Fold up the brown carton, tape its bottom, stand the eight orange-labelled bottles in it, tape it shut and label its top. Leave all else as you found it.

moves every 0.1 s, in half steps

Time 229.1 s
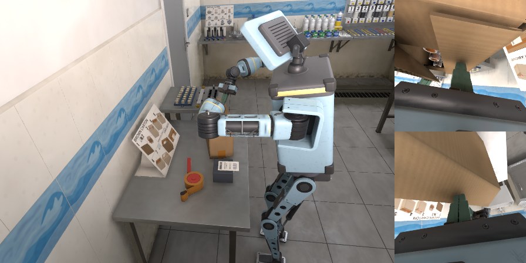C533 R528688605465573442586500449000e618638667 L510693589492568573400498492000e504638474

R501494506 L501494490
R499480514 L502470483
R496466523 L501450477
R497462524 L501442477
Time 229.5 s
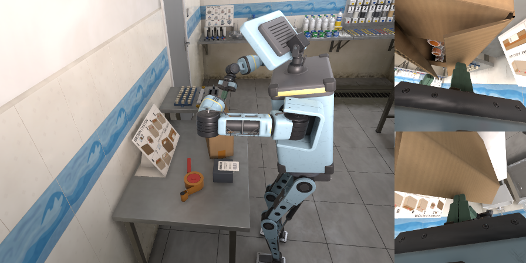C533 R527682608465573442586500449000e619638667 L511685585492569572400498492000e504634471

R497462524 L501442477e502454474
R499462523 L501442477
R498472517 L502458483
R499490507 L501482493
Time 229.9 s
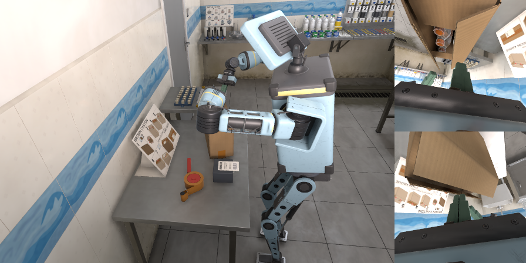C533 R527676612465574442586500449000e620636667 L511675581492569572400498492000e505625466

hold
hold
hold
B500501501
B499504505
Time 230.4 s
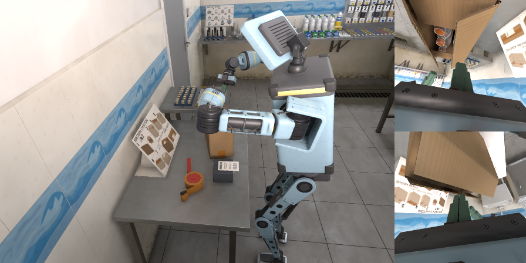C533 R527676612465574442586500449000e620636667 L511675581492569572400498492000e505625465

B498507511
B496511517
B495515522
B494519528
